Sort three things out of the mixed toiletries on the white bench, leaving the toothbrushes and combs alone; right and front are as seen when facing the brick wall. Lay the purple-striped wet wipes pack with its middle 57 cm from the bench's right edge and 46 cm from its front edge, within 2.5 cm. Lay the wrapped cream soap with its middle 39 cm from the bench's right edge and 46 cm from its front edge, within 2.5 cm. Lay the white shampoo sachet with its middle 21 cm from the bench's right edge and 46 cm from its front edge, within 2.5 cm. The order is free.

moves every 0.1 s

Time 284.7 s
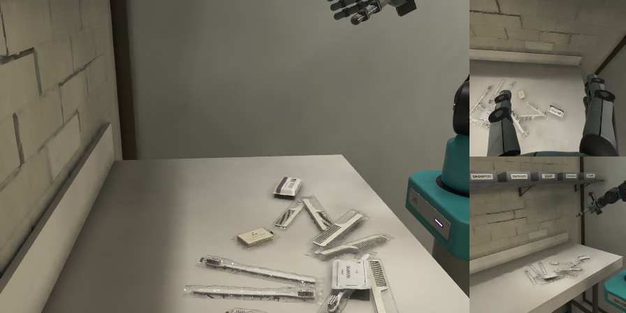C519 R552508480411545497490486599106t500436622i519562623m500562623r481562623

hold
Ri500502499r500502499
Ri500509496r500509496
Ri500512494r500512494
Ri500519488r500519488
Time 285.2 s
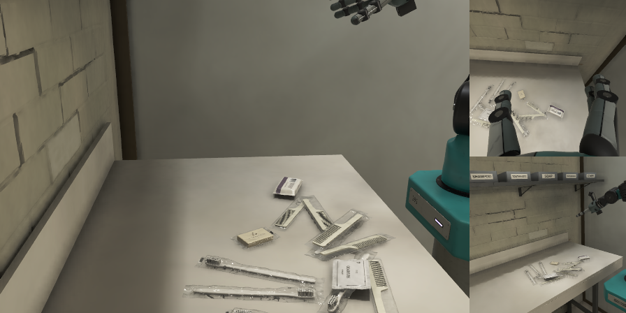C519 R552508480411545497490486599106t500436622i519572619m500562623r481572619

Ri500515490r500515490
Ri500511492r500511492
Ri500506495r500506495
hold
hold
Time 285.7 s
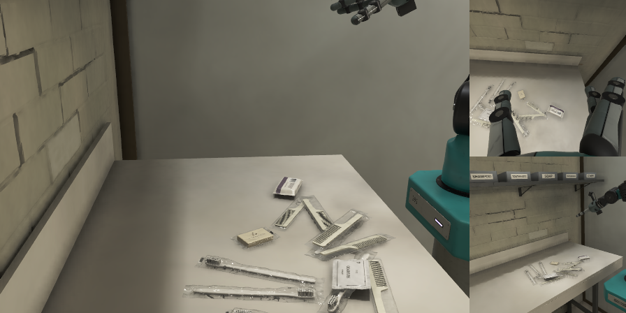C519 R552508480411545497490486599106t500436622i519585609m500562623r481585609

R500504496501500499500t500504500m500496500
R499510489503500498500t500507500m500493500
R498517481505500497500t500510500m500490500
R498523475507500496500t500511499m500490499
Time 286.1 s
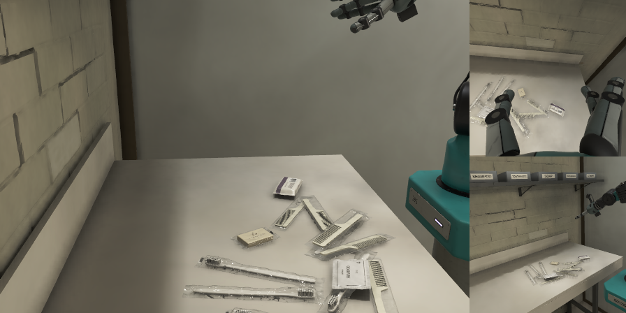C519 R552512476412548499489483598098t500443622i519585610m500555624r481585610

R497526472508500496500t500509499m500490499
R497526471508500495500t500508500m500490500
R497526472508500495500t500506500m500489500
R498525472508500496500t500506500m500489500
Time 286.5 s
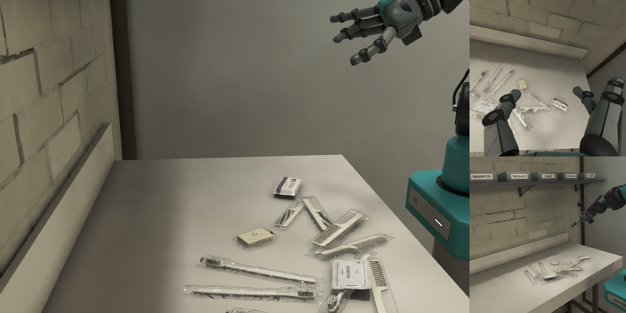C519 R550524464416554505488472595076t500452622i519585610m500543623r481585610

R498525472507500496500t500507500m500488500
R497526471507500495500t500508500m500488500
R497526472508500495500t500508500m500488500
R497525472508499495500t500509500m500488500
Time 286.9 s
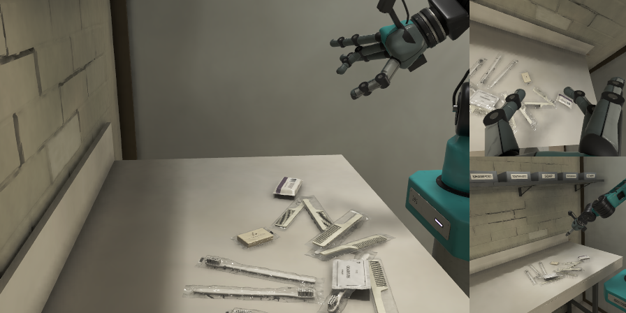C519 R549535451420558512485462591054t500459622i519585610m500529623r481585610

R498525472507499495500t500508500m500488500
R498526472507500495500t500508500m500493500
R497526472508500496500t500508500m500495500
R497526472508500496500t500509500m500496500
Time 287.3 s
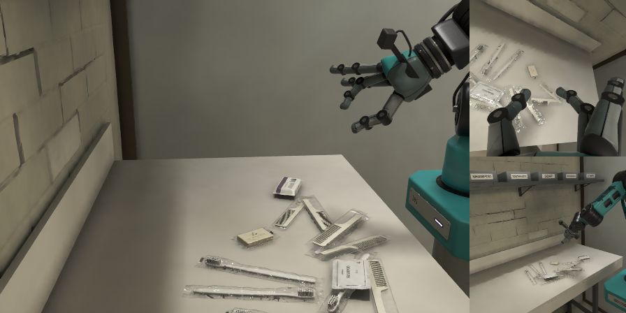C519 R548546439424562518482453586036t500468622i519585610m500518623r481585610

R497526472508500495500t500511500
R498526472507500495500t500512499
R498526472507500495500t500503499m500496499
R498526471508499495500t500505498i500499500m500492497r500499500
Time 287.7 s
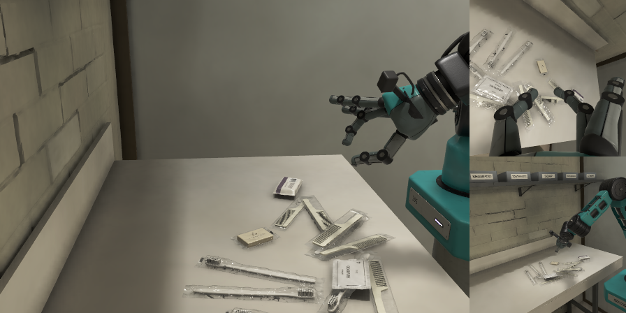C519 R547558427429565526479445581022t500478622i519585610m500515623r481585610

R497526471508499495500t500503500i500501499m500501500r500501499
R497526472507500496500t500504500m500503501
R497526472507500496500t500504501
R497526472508500495500t500501500m500498500
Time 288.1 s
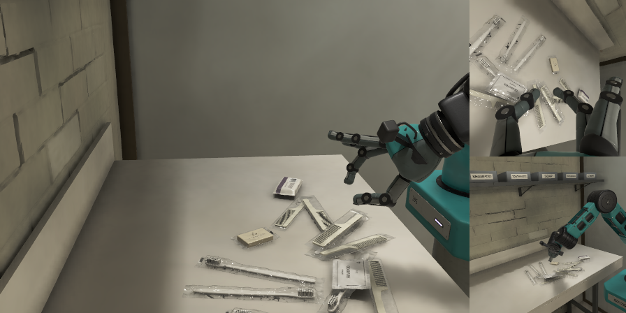C519 R546569415433566533474438574018t500481622i519584611m500515623r481584611

R497527472508500495500t500504498i500501499m500492497r500501499
R498528474507500496500t500501500i500502498m500499500r500502498
R498529476507499496500i500503497m500503501r500503497
R497530478508499495500t500500501
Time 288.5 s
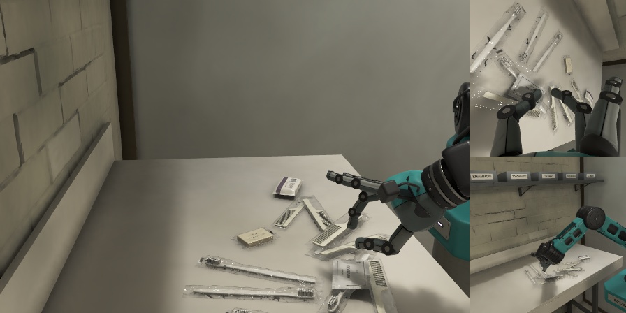C519 R545581404438567541469431566014t500483621i519584611m500512622r481584611

R497527484506500496500
R497522490504500497500i500502498r500502498
R498512496503500499500
R499505498
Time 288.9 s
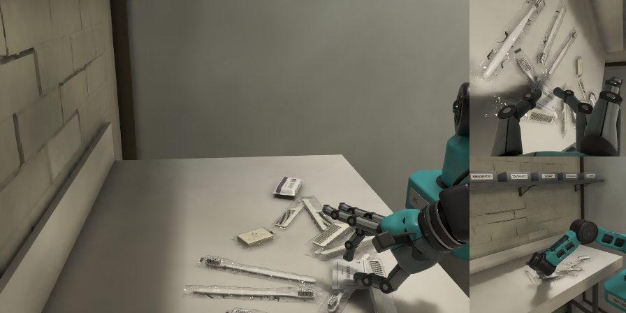C519 R544590399441567545466428561016t500483622i519584611m500515623r481584611

hold
R500500500i500502498r500502498
hold
R501501499
R502502498i500502498r500502498
R503504498
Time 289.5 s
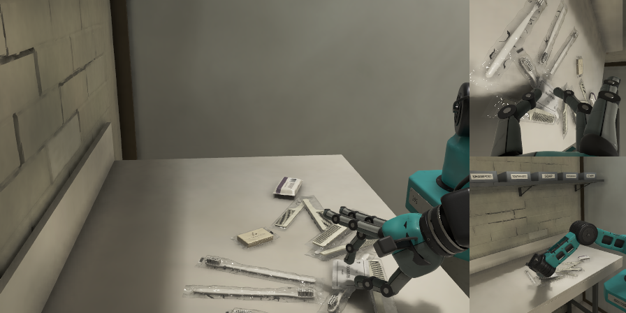C519 R544591399441566546466428560016t500483622i519582612m500515623r481582612

R503504499i500502498r500502498
R502505499i500502498r500502498
R501506499
R500506500
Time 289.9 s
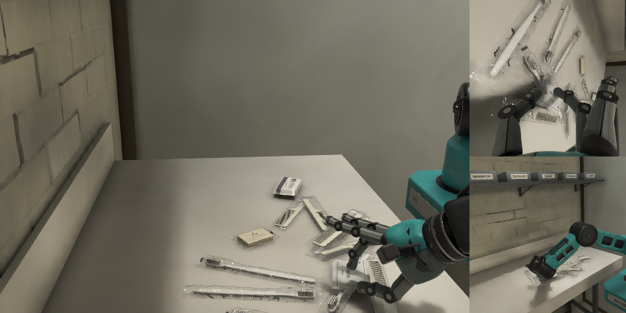C519 R545593398441566546466428560016t500483622i519580614m500515623r481580614

R500505500
R500505500i500504497r500504497
R500506500
R500506500
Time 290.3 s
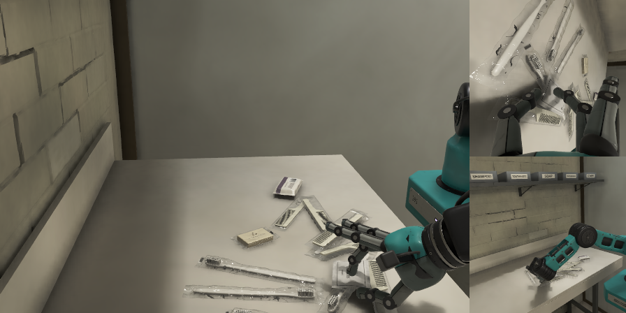C519 R545596398441566546466428560016t500483622i519582612m500515623r481582612

R500505500i500503497r500503497
R500505500i500503497r500503497
R500505500i500503497r500503497
R500506500
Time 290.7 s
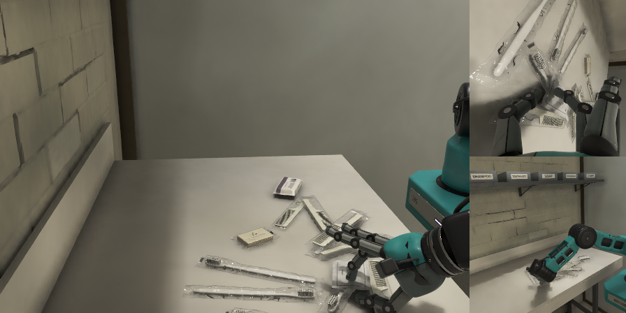C519 R545598398441566546466428561016t500484621i519583612m500515623r481583612

R500499500
Rt500497501
hold
Rt500499500
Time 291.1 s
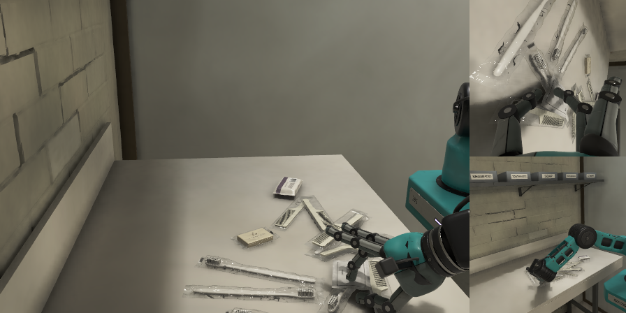C519 R545597398441566546466428561016t500484622i519583611m500515623r481583611

R500500500
hold
R500500501
R501500504
R502500507
R503500509
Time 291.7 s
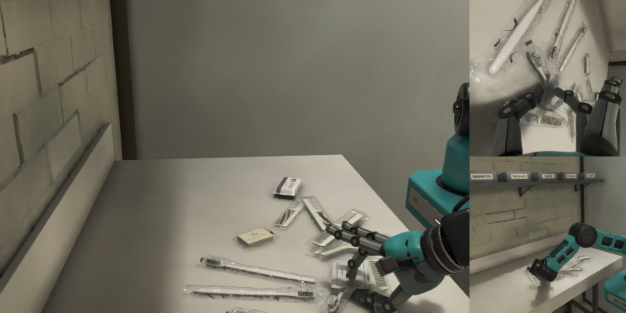C519 R545597400441566546466428561016t500484622i519583611m500515623r481583611

R503500511
R503500511
R503500508
R502500504
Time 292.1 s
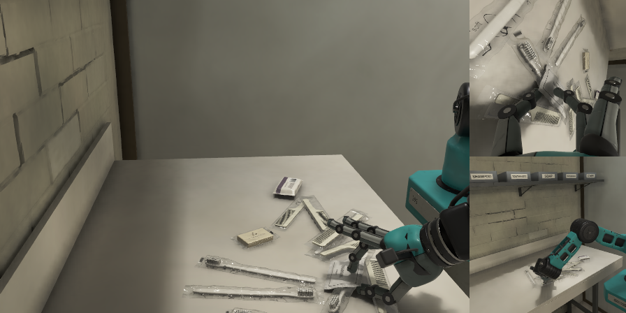C519 R547597404441566546466428561016t500484621i519583611m500515623r481583611

hold
hold
R499500501498495498500
R498499501496490496500
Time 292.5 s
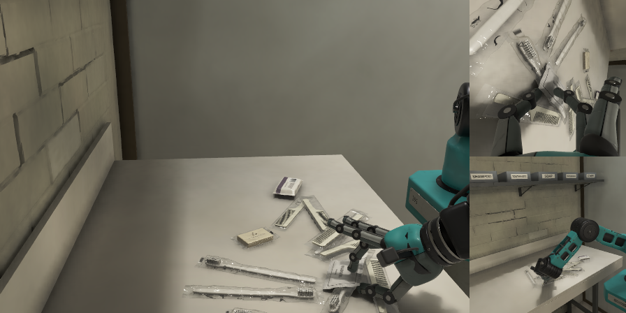C519 R547597404440567543464429560016t500484621i519583611m500515623r481583611

R497499501494486494500
R497500501493485494500
R497500501493484494500
R497500500493484493500
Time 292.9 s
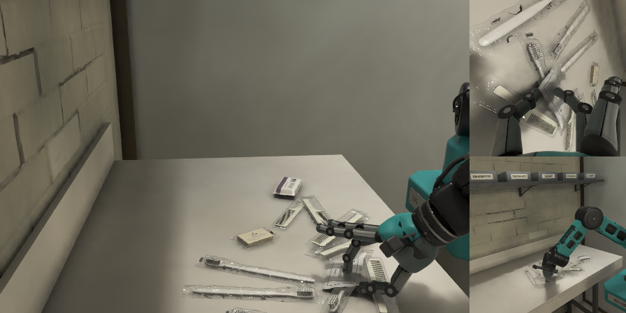C519 R546598404439575524446438557016t500484621i519583611m500515623r481583611

R497500500493484493500
R497500501494486495500
R498500500496492497500
hold
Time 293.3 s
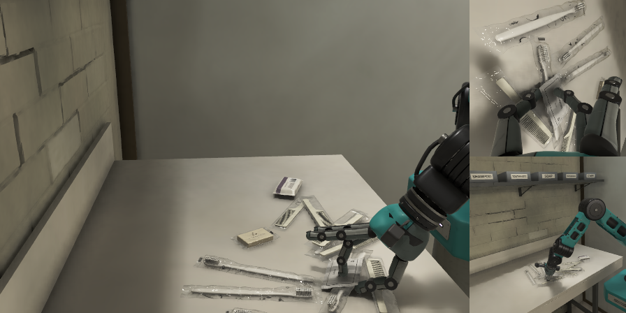C519 R545598404442581506431447550016t500484621i519583611m500515623r481583611

hold
hold
Rt500503500m500496500
R501499499t500504500m500495500
R502499499t500504500m500495500
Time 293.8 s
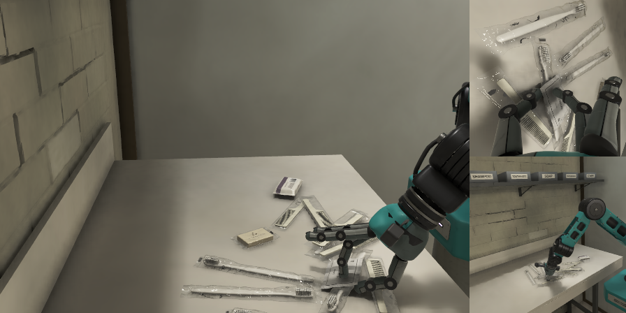C519 R545597404442581506431447550012t500485621i519583611m500512623r481583611

Rt500504500m500495500
R501499500t500504500m500495500
Rt500504500m500495500
R500498500t500504500m500494500
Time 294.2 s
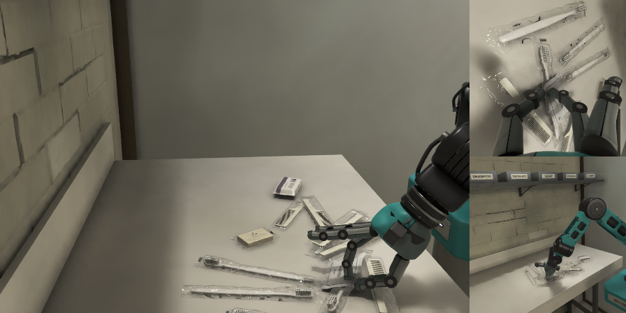C519 R545597404442581506431447550003t500490621i519583611m500507623r481583611

R500498500t500504500m500494499
R500498500t500505500m500494499
R500498500m500493499
R499498500m500497499
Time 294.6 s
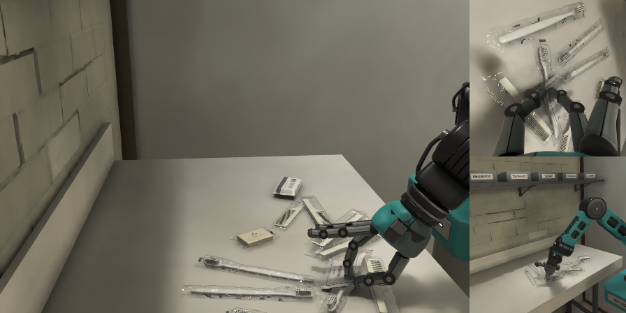C519 R545596404442581506431447550000t500491623i519583611m500506625r481583611

R499497500t500506498i500502498m500490496r500502498
R498496501t500508496i500499500m500486493r500499500
R497495502i500497502r500497502
R497494502i500497503r500497503
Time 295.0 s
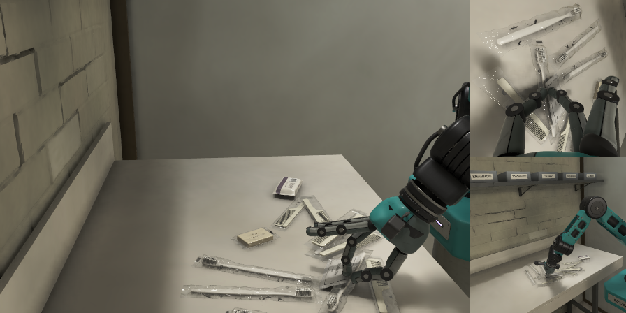C519 R544595404442581506431447550000t500492622i519580614m500506625r481580614

R498494502i500498501r500498502
Ri500499501
Ri500498501r500499501
R500500500i500496502
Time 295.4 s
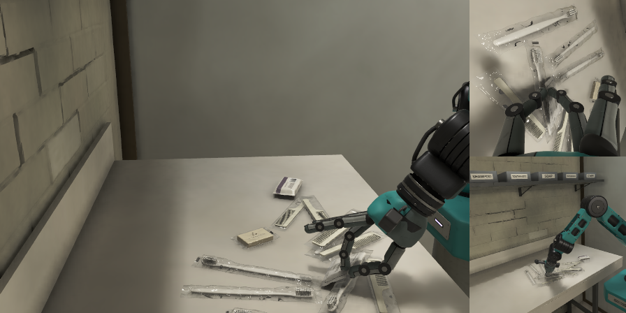C519 R544593405442581506431447550000t500492622i519578615m500506625r481577616

Ri500498501
Ri500496502
Ri500495503
hold
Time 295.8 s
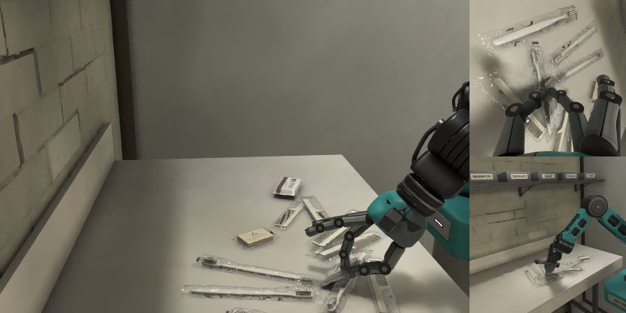C519 R544593405442581506431447550000t500492622i519572618m500506625r481577616

hold
Ri500498501
hold
hold
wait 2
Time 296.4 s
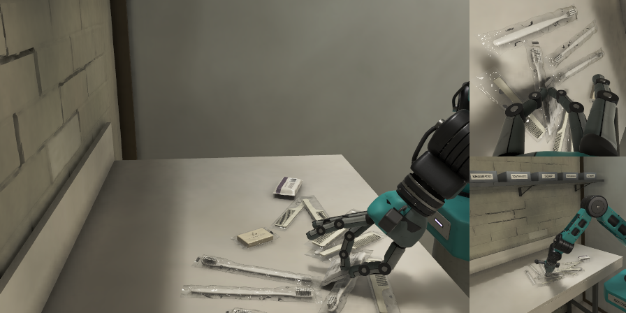C519 R544593405442581506431447550000t500492622i519569620m500506625r481577616

hold
hold
hold
hold
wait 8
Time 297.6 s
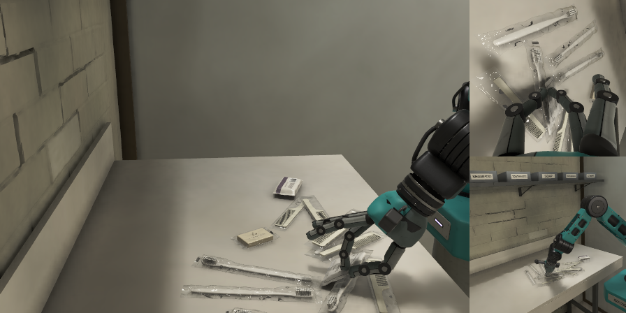C519 R544593405442581506431447550000t500492622i519569620m500506625r481577616

R498495502
R496490503
R494485505
R493481507
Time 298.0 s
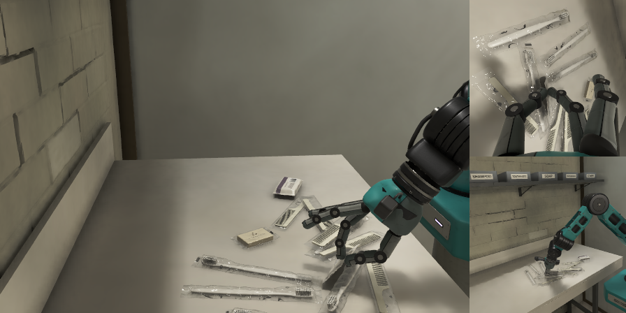C519 R542588406442581505431447550000t500492622i519569620m500506625r481577616

R491476511
R490473516
R488472523
R486473530501501500500
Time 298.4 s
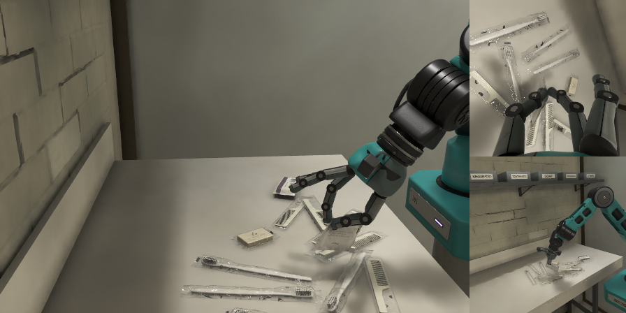C519 R537576414442581506431447550000t500492622i519569620m500506625r481577616

R481480535501504500500
R476487538501506501500
R472493540501507502500
R470496539501508502500
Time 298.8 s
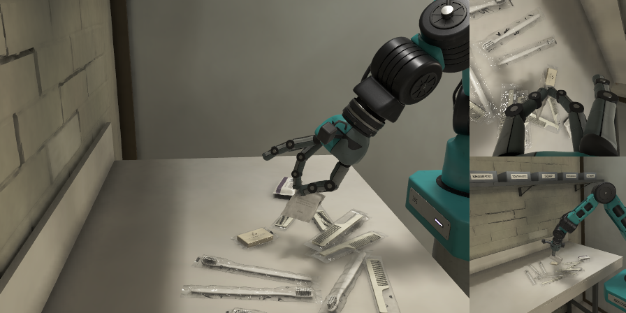C519 R526571431441580512437446555000t500492622i519569620m500505625r481577616

R469499538501508502500r500499500
R469500537501508502500
R468500538501508502500r500499500
R469500537501508502500r500496502
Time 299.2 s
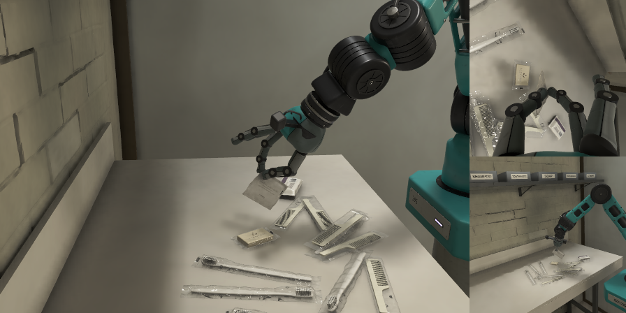C519 R513571448441578520445443561000t500492622i519569620m500505625r481575617

R469500537501508502500r500494503
R468500538501508502500r500494503
R468500538501508502500
R468500538501508502500
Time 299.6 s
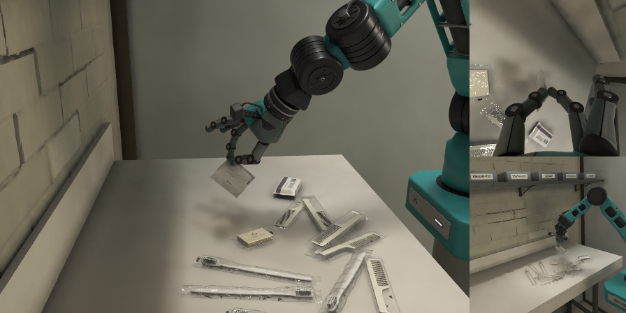C519 R499571464442577528454441567000t500492622i519569620m500506625r481569620

R468500538502508502500
R468500538502507502500
R469500537501507502500
R469500537501508502500
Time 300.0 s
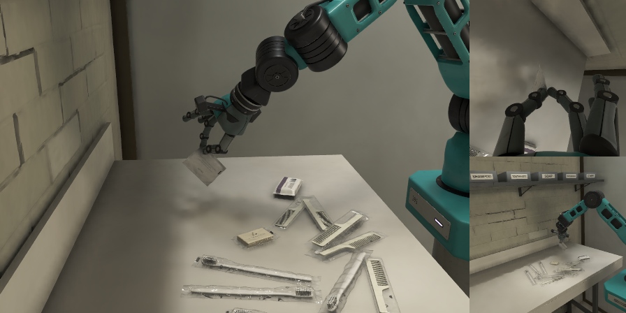C519 R486571481444575536464439570000t500492622i519569620m500506625r481569620

R469500537501508502500
R468500538501508502500
R468500538501508502500
R469501537501507502500
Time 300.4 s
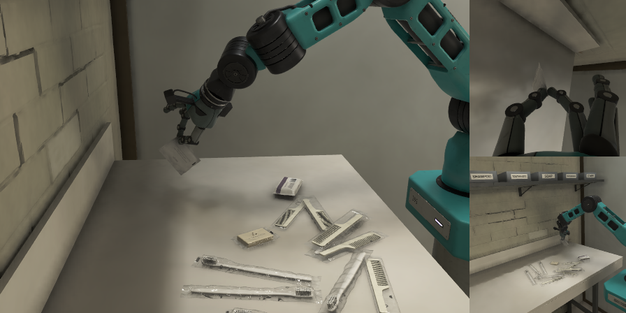C519 R472571498447573544474437573000t500492622i519569620m500506625r481569620

R470503535501506502500
R473506532501505502500
R479510525501503502500
R485514518500502501500
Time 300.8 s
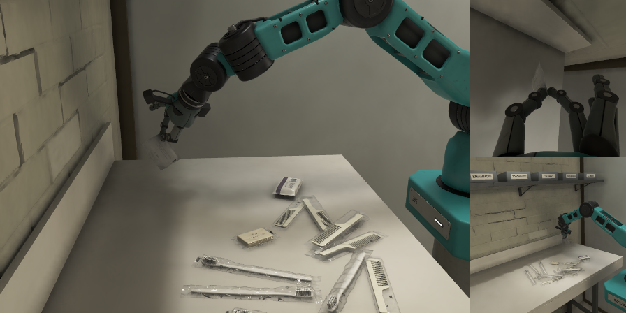C519 R461575511449571548480436574000t500492622i519569620m500506625r481569620

R492515509
R498513502
R502510494
R503509489
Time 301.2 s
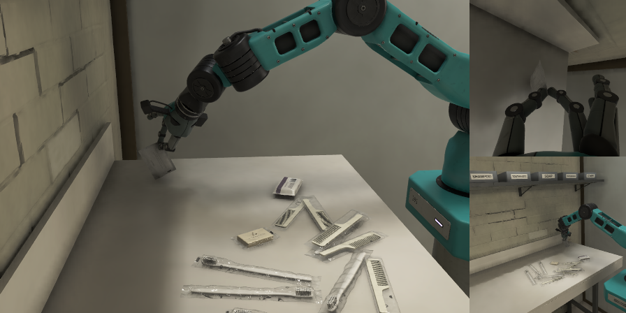C519 R461580510449571548480436574000t500492622i519569620m500505625r481569620

R505507483
R506507478
R507510473
R507515474
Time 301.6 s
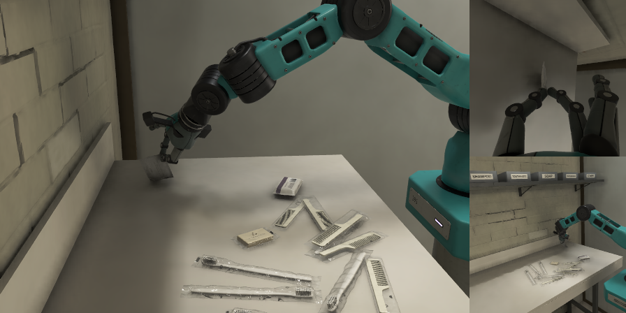C519 R463584501449571548480436574000t500492622i519569620m500505625r481569620

R507518476
R506521479
R504520484
R503518489
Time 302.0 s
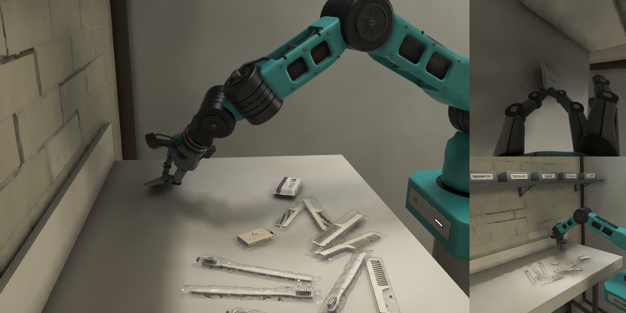C519 R465592493449571548480436574000t500492622i519569620m500505625r481569620

R502514493
R501509496
R500505498
hold
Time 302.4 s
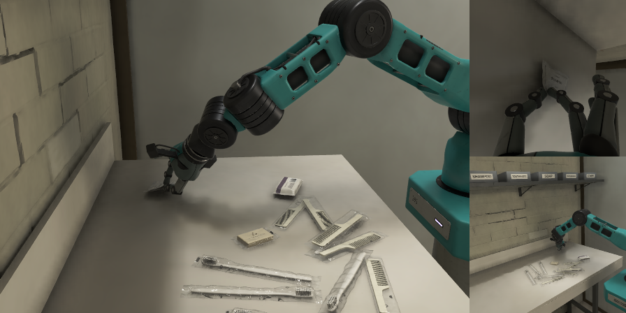C519 R466596491449571548480436574000t500492622i519569620m500505625r481569620

hold
hold
hold
hold
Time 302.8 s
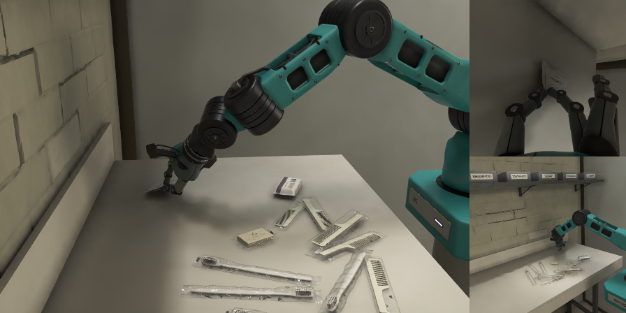C519 R466596491449571548480436574000t500492622i519569620m500505625r481569620

R500500501493500498500t500505498i500501499m500490495r500501500
R500500502485500496500t500493500i500508496m500504499r500507497
R500499503482500495500t500477501i500511493m500523500r500513492
R499500501482500495500t500474500i500514490m500530499r500514489
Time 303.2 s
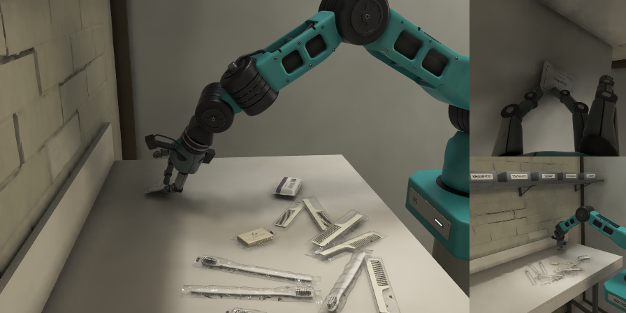C519 R466596491453582532477454586019t500482623i519578615m500516625r481578615

R499500502482500495500t500477499i500510492r500510492
R499500502481500495500i500509492
R500500502481500495500i500506495
R500499502483499495500
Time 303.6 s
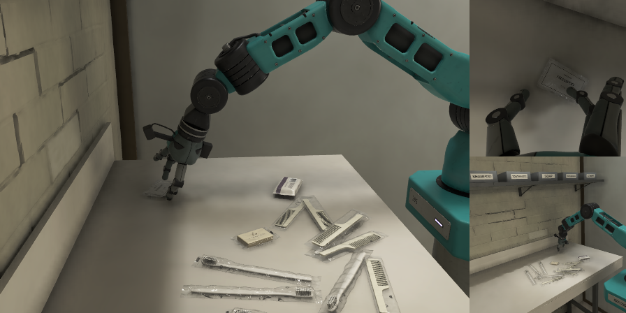C519 R466596492459591509475480595056t500464622i519585610m500535623r481586609

R500491501489499497500
R503482501i500501499
R515475502498496500500
R529474505498492500500
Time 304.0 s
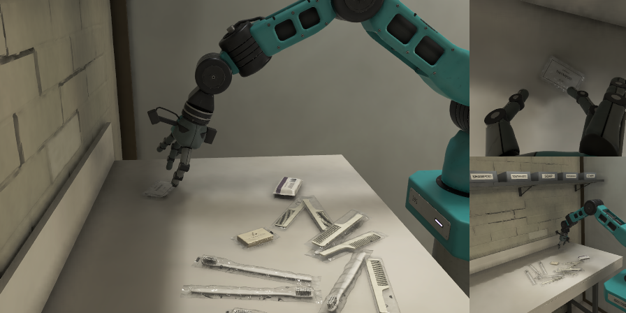C519 R470588492460592500471487595057t500463621i519586609m500535623r481586609

R538481507497488501500
R542491507496484501500
R544497507496482500500
R543499507496482500500
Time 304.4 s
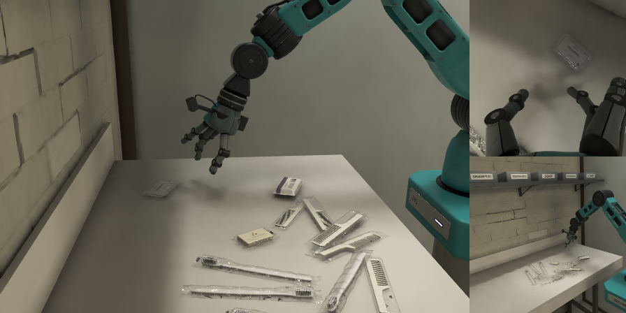C519 R488584495461591486449491586057t500463621i519586609m500535623r481586609

R544500507495482501500
R544500507495482501500
R544500507496482500500
R543501507496482500500
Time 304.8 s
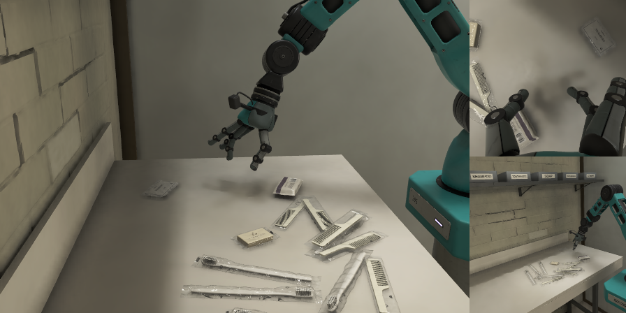C519 R507584497465589470428495570057t500463621i519586609m500535623r481586609

R543503507495482500500
R542505507495482500500
R539509506496484500500
R535513505497486500500
